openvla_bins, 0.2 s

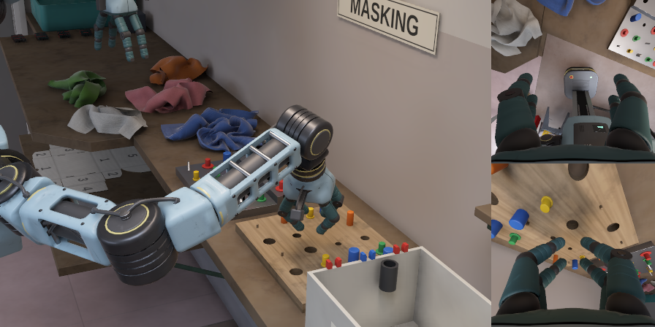R 117 96 1251, 13 65 75, -95 -12 27, 21, tips 18 -19 131, 19 18 131, -19 18 131, -19 -18 131. L -278 -256 1583, 0 92 40, 67 30 -68, 112, tips 19 66 131, 19 -66 131, -19 -66 131, -19 66 131. Base. Camera 667, 0 -92 -40

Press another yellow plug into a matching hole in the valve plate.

137 140 116 128 130 129 48 128 128 128 128 128 128 128 128 128 128 128 128 128 128 128 128 128 128 255 128 128 128 128 128 128 128 128 128 128 128 128 128 128 128
